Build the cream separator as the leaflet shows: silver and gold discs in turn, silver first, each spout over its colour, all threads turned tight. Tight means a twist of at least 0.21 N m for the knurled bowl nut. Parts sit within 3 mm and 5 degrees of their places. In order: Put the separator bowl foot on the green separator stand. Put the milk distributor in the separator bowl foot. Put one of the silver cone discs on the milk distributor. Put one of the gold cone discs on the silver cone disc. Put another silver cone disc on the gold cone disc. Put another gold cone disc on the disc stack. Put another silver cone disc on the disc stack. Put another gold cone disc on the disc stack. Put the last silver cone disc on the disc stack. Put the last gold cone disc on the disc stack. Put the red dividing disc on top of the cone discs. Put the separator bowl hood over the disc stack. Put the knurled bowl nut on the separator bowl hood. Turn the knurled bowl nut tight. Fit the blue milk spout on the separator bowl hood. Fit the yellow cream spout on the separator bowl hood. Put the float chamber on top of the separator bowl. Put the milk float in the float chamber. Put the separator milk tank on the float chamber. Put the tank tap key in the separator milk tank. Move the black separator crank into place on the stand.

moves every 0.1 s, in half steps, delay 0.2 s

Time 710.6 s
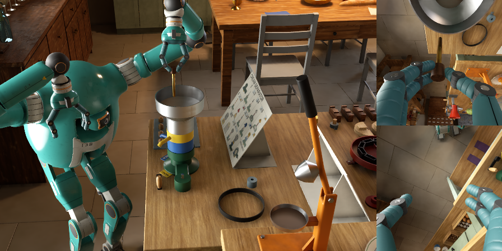C531 R397696563501600500584499555086t500447645i512551647m488551647e335669533 L483666618499590456600502501013t500516645i512485646m488485646e504664694

hold
hold
B500500501
B501500509
B502501524
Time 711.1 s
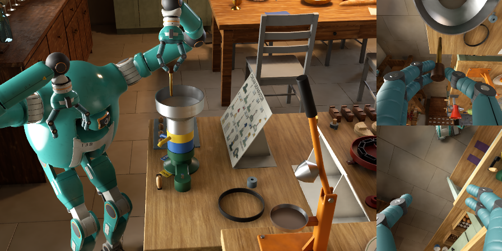C531 R397696562501600500584499555086t500447645i512551647m488551647e335669533 L481666618498590456600502501013t500516645i512485646m488485646e503663695

B503502542
B504503555
B505503564
B505503567
B505503566
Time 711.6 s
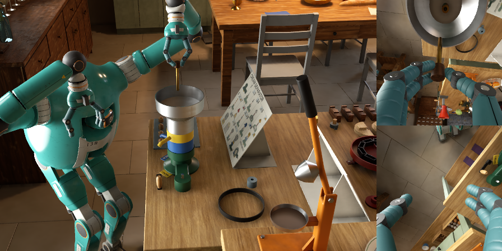C531 R412696566501600500576499565086t500447645i512551647m488551647e351669529 L488666633504590456599502514013t500516645i512485646m488485646e500663709

B504502558
B503502547
L498498499 B502501532
B501501514
hold
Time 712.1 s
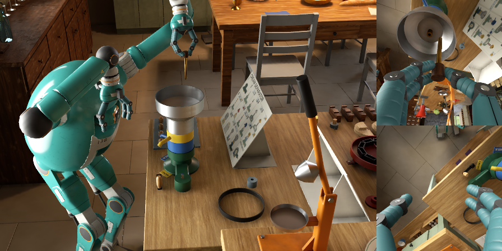C531 R434696576501600501560499580086t500447645i512551647m488551647e384669527 L494666657513590458594502535013t500516645i512486646m488485646e489663735

hold
hold
hold
hold
L496500486500502500500
L490500465500506500500
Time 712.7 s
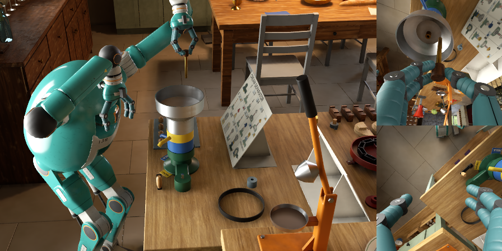C531 R435696576501600501559499581086t500447645i512551647m488551647e387669527 L494666658514590458593502536013t500516645i512485646m488485646e488663737

L484504440502512501500
L480510424504520501500
L478524423503522500500
L481536432502518501500
L489538460502512501500
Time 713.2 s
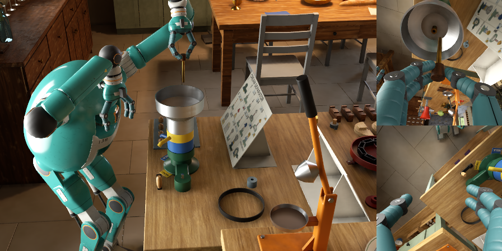C531 R435696576501600500559499581086t500448645i512551647m488551647e387669527 L491667647509591459596502527013t500516645i512486646m488485646e491662728

L494530482
L498516496
hold
hold
hold
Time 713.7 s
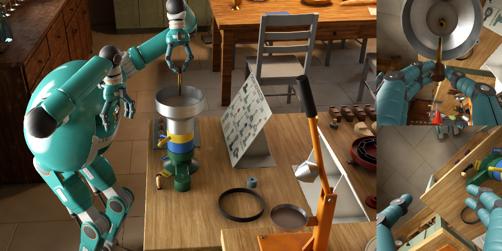C531 R435696576501600501559499581086t500447645i512551647m488551647e387669527 L488675637505591459598503518013t500516645i512486646m488485646e494664721

L500512503
L499526504498500499500
L498538509
L497542510
L498544509
L498544506
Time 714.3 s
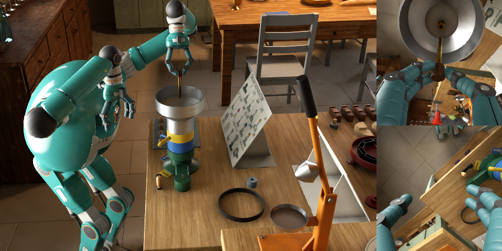C531 R435696576501600501559499581086t500447645i512551647m488551647e387669527 L488679638506591458598502518013t500516645i512486646m488485646e494666724

L499538504
L499526502
L500514500
hold
hold
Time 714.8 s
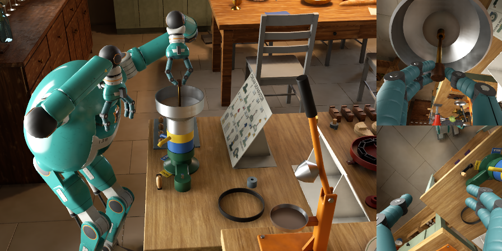C531 R435696576501600501559499581086t500447645i512551647m488551647e387669527 L488690640506591458598502518013t500516645i512486646m488485646e495671729

hold
L500502500
L500506500
L500510500
L500510500
L502510501e496498507
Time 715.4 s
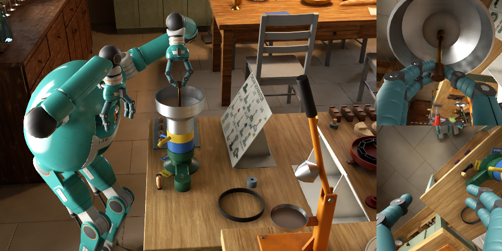C531 R435696576501600501559499581086t500447645i512551647m488551647e387669527 L488691639506591458598502518013t500516645i512486646m488485646e495671729

L500510500
L499510502
L500512500
L500510500
L500510500
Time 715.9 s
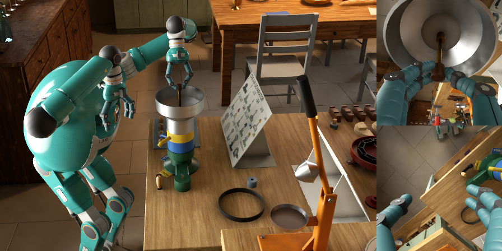C531 R435696576501600501559499581086t500447645i512551647m488551647e387669527 L488694640506591459598502518013t500516645i512486646m488485646e495672731

L500510500
L500510500
L500510500
L500510500
L500508500
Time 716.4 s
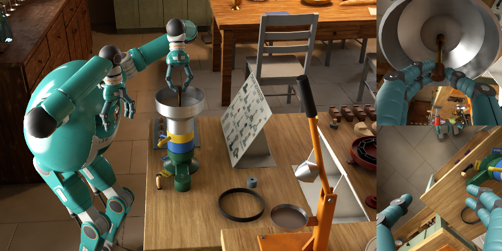C531 R435696576501600501559499581086t500447645i512551647m488551647e387669527 L488697640506591459598502518013t500516645i512486646m488485646e495673731

L500500500
hold
hold
hold
hold
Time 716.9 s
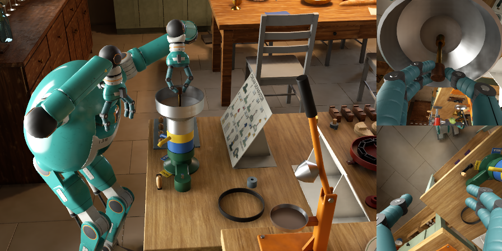C531 R435696576501600501559499581086t500447645i512551647m488551647e387669527 L488698639506591458598502518013t500516645i512486646m488485646e495673731

hold
R507516504500498500500t500505500i500498500m500497500 L500498500t500490496i500508497m500508497
R515538507500496500500t500514500i500490500m500489500 Lt500496499i500503499m500503499
R528568510500492500500i500489500m500488500 L500498500t500501500i500499500m500499500
R536594509501486498500t500509500i500489500m500488500 L500494500t500502500i500498500m500498500
R545612506501480498500i500488500m500488500 L500480500t500503500i500497500m500497500
R549616507501476498500t500504500i500488500m500489500e531548494 L499466502501500498500t500504500i500496500m500496500
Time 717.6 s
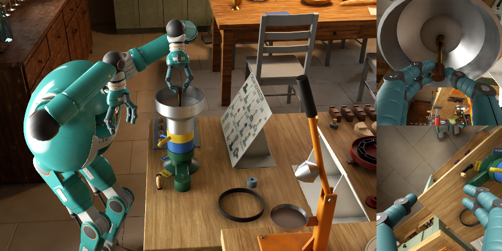C531 R438703578501600501557499582069t500458646i512544647m488543647e390672527 L488697640506591459598502518015t500517645i512485646m488484646e495673731

R553618515501474498500t500509500i500495500m500495500e540548499 L494456508503500500500t500508500i500492500m500493500
R552616525501472498500t500505500i500494500m500496500 L486456520507500501500
R551614539501472498500t500505500 L473466545517500501500m500495500
R549610548501474498500i500497499m500497499 L458482569529500503500
R547606557501476498500t500509498i500493498m500493498 L446506588537502505500
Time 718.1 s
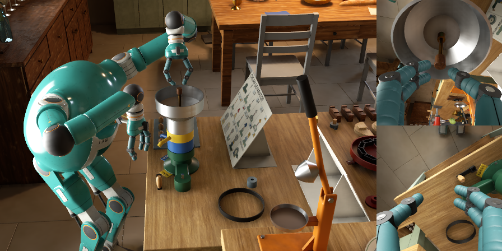C531 R452734581501600502537498593048t500467646i512532647m488531647e400686526 L486689642506592461598501518029t500524645i512478647m488478647e494670729

R543598558501480498500t500503499i500497499m500498499 L442528595545502506500i500499500
R533582551501488498500t500501500i500501500m500501500 L446540590540500505500e487490523
R523564538501494498500i500503501m500503501 L455540577530500504500
R512542520t500498501 L467528556517500504500
R505528507 L479520535509500502500
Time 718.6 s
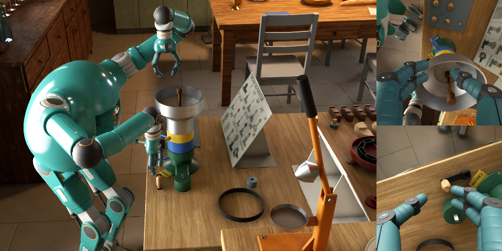C531 R463761596501600503518497598038t500472645i512526646m488527645e418702534 L473692664502600492598499518034t500526645i512475647m488475647e491665733

R500514500 L489510517
hold
hold
hold
R500508500t500505500i500495500m500496500
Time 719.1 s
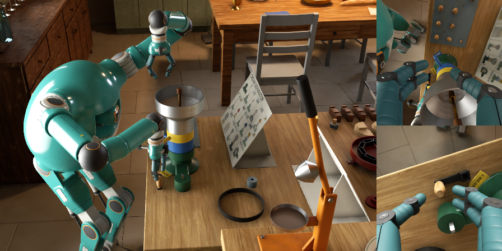C531 R465768598501600504517496598042t500470646i512529647m488529646e420706535 L468696673501600500598499518034t500526645i512475647m488475647e489666738

R500518500
R500532500t500505500i500495500m500496500
R502538501t500505500i500495500m500496500
R500532500t500505500i500495500m500496500
R500520500t500505500i500495500m500496500
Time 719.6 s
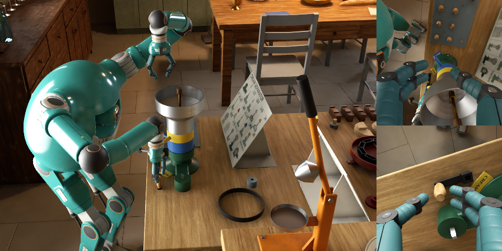C531 R465773598501600504517496598033t500475646i512524647m488525646e420708536 L468696673501600500598499518034t500526645i512475647m488475647e489666738

R500510500t500505500i500495500m500496500
Rt500505500i500495500m500496500
Rt500505500i500495500m500496500
Rt500505500i500495500m500496500
Rt500500499i500498500m500496500
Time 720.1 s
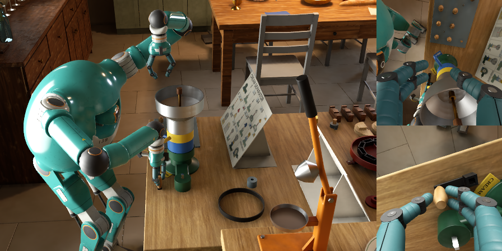C531 R465777598501600504517496598019t500482646i512517647m488520646e420711536 L468696673501600500598499518034t500526645i512475647m488475647e489666738

Rt500499500i500500499m500496501
Rt500505498i500496498m500498499
R500498500t500514495i500490496m500494497
R500488500t500518493i500488496m500491496
R504474498i500488496e500478497
R515460494t500514494i500487496m500490496
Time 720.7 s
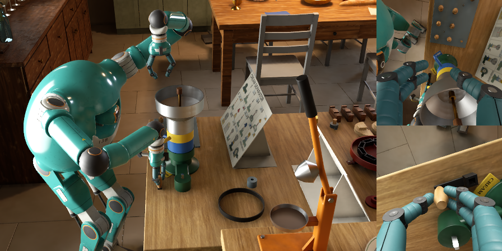C531 R465776598501600504517496598014t500485645i512515646m488516646e420711536 L468696673501600500598499518034t500526645i512475647m488475647e489666738

R530448486500502500500m500489496 L500500500
R552434475t500515493i500485494m500488495
R571420465t500517492i500484493m500486495
R584422461500502500500t500519491i500482493m500485494
R588438459
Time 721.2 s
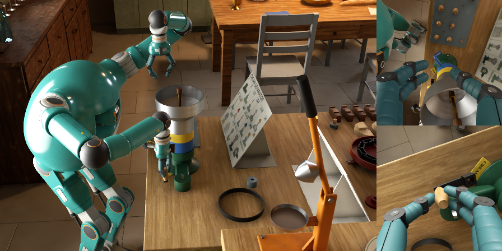C531 R473763594501600504518496598013t500486645i512515647m488516646e421704536 L468696673501600500598499518034t500526645i512475647m488475647e489666738

R583472459500502500500
R571504465
R548524477e519506518
R525526489
R508516496
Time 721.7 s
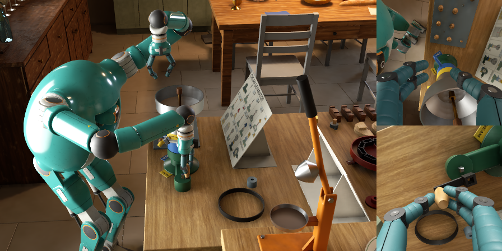C531 R494754584501600504520496598012t500486645i512515647m488516646e429700543 L468696673501600500598499518034t500526645i512475647m488475647e489666738

R501506498
hold
hold
R484504500504502501500
R470510501509502502500
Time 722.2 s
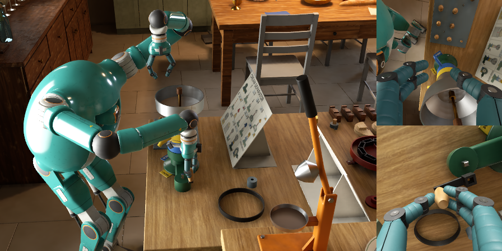C531 R496757584501600504520496598012t500486645i512515647m488516646e430701544 L468696673501600500598499518034t500526645i512475647m488475647e489666738

R467512502510502503500
R475510502507502504500
R485504503506500502500
hold
hold
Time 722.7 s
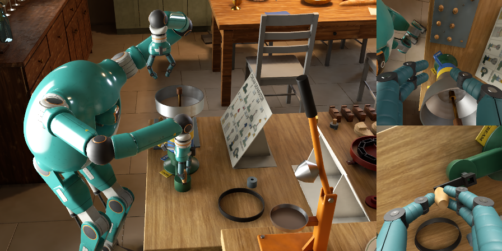C531 R490759584499600510521490597012t500486645i512515647m488516646e426703540 L468696673501600500598499518034t500526645i512475647m488475647e489666738

hold
R500502500
R501506498
R501510498
R500512500
R500512500
